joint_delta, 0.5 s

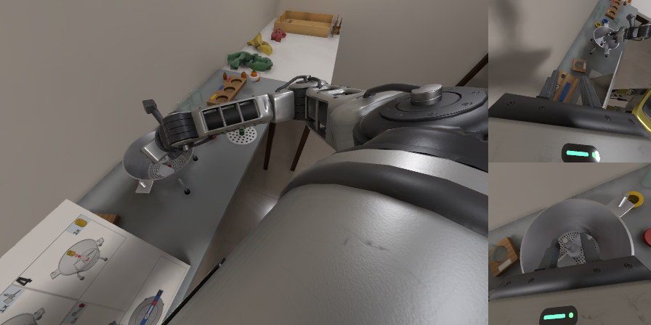R joints 56 44 -76 113 -155 64 62, 521 -127 126, 70 16 -70, 23 -97 0, 40. L joints 27 111 -14 97 -34 69 -51, 404 395 425, 48 -56 -67, -76 -64 -1, 40. Torso joints 468. Base. Head -46 52. Camera 93 -54 514, 43 -44 -79, -72 -70 0

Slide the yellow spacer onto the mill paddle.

R535577534607559556504501 L789662128548560475384500 B500500500 E500500
